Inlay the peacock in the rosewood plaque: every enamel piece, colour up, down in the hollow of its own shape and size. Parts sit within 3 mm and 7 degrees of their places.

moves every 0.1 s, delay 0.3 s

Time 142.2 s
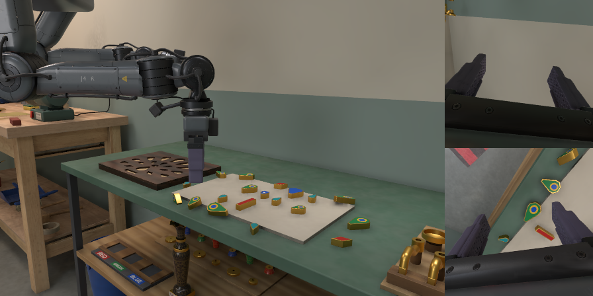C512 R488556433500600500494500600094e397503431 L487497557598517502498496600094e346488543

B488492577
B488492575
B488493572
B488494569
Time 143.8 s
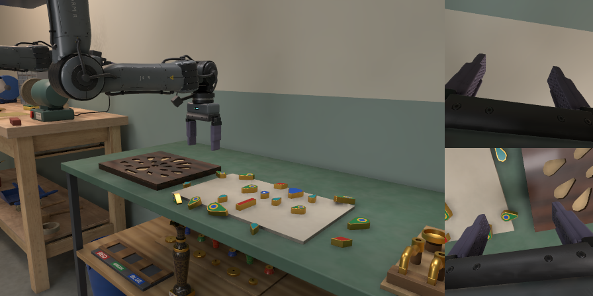C512 R487556503500600500428500570094e422503440 L401497593571517569431496572094e307488485

hold
hold
hold
hold
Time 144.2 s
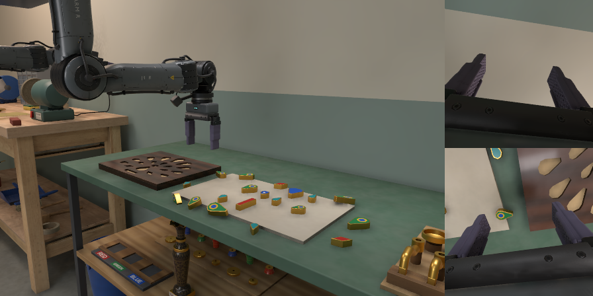C512 R486555504500600500427500568094e422503441 L399497593569517570429496571094e307488482

R504508496500500500460
R509516490500500500460
R521521479500501500460
R532522467
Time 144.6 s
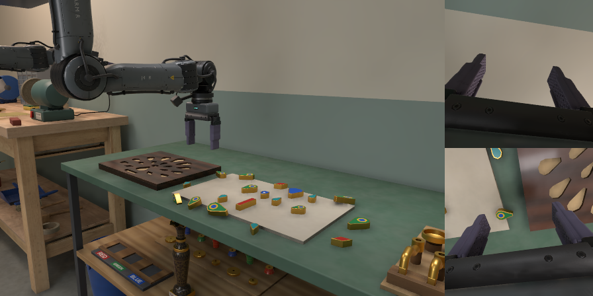C512 R486556504500600500427500568094e422503441 L399497593569517570429496571094e307488482

R540518460500501500500
R543513457500501499460
R544507455500502499462
R544504454
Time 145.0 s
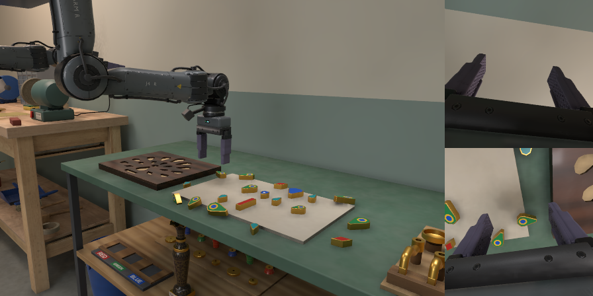C512 R497565493499600500427500569077e424503440 L399497593569517570429496571094e307488482

R542503458500501500500
R537504462500501500500
R529505470
R521505478499501499500
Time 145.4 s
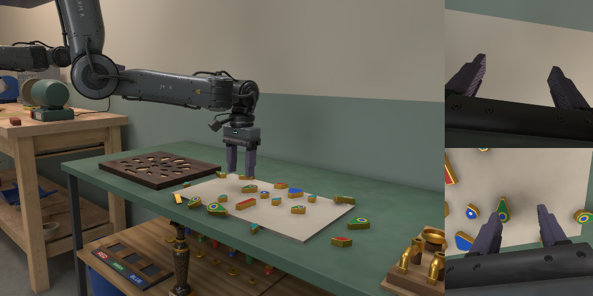C512 R516569473500600500429499570053e432503441 L399497593569517570429496571094e307488482

R513503487
R506502494
hold
R500500500
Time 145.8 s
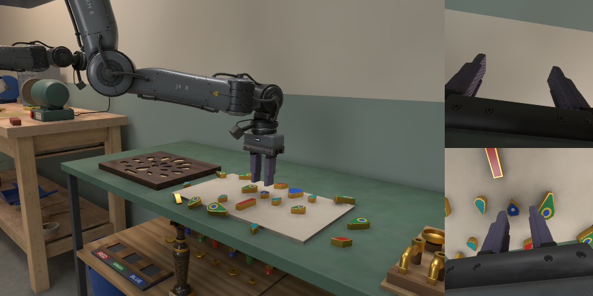C512 R528571460500600500430500571032e441501440 L399497593569517570429496571094e307488482

hold
hold
R501504500
R501509500500501500500
R501512500
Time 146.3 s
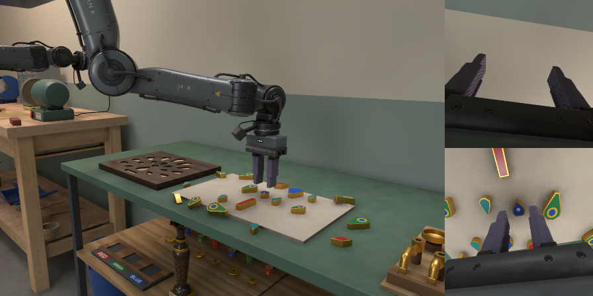C512 R529571459500600500430500571032e443501439 L399497593569517570429496571094e307488482

R500513500
R500510500
R500506500
hold
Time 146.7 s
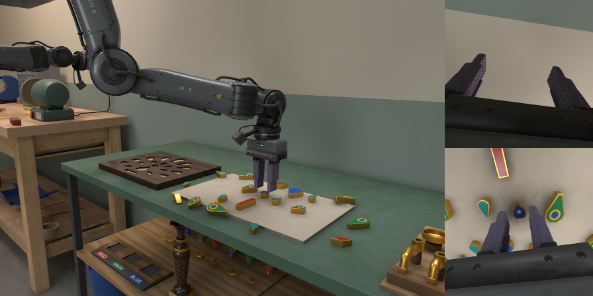C512 R529574459500600500430500572032e444501439 L399497593569517570429496571094e307488482

hold
hold
R499500500500500500468
hold
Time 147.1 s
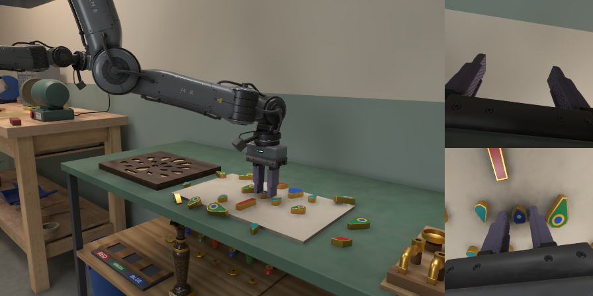C512 R529577459500600500431500572032e445500438 L399497593569517570429496571094e307488482

hold
hold
hold
hold
R500497500
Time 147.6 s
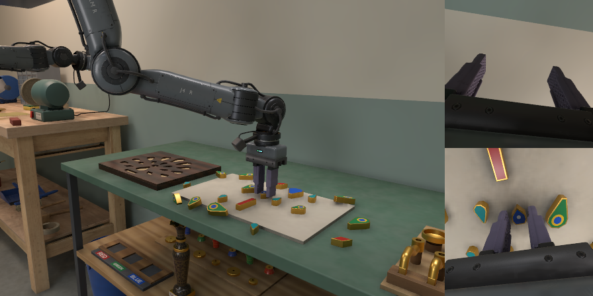C512 R529577459500600500431500572022e444500438 L399497593569517570429496571094e307488482

R500491500
R498485502500499500500
R494482505500496500500
R483483513500491500500
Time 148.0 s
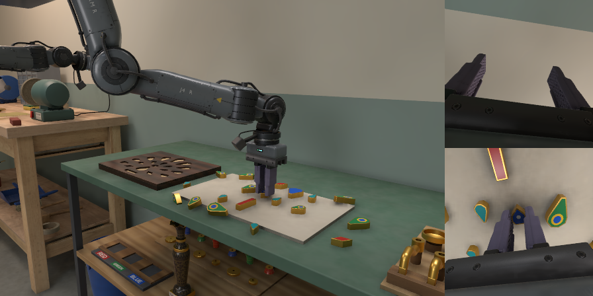C512 R529576459500600500431500572020e444501438 L399497593569517570429496571094e307488482

R469487523500483501500
R457493532500477501500
R452497537500474500500
R450500538500472500500
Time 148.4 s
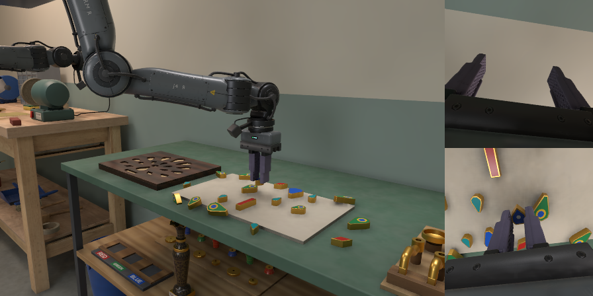C512 R524569464500600500423500564020e439502440 L399497593569517570429496571094e307488482

R449501538500472501500
R449500539501472501500
R449500540501472500500
R449500539500472500500
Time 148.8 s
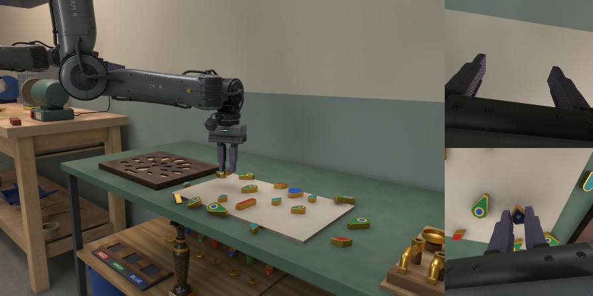C512 R502568480501600499404501528020e426503438 L399497593569517570429496571094e307488482

R450500539500472501500
R450501539500472501500
R449502540500472501500
R452502537500473500500
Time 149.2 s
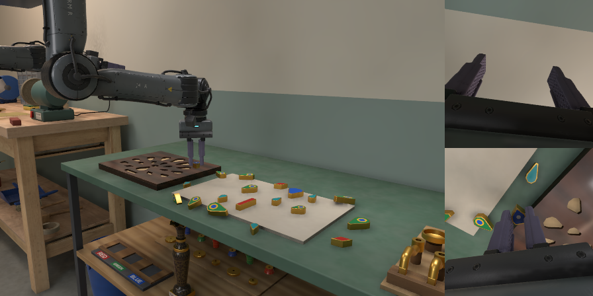C512 R479567498501600499401501484020e420503434 L399497593569517570429496571094e307488482

R455503535501475500500
R462504530501479501500
R471503523500484501500
R481503515500489500500
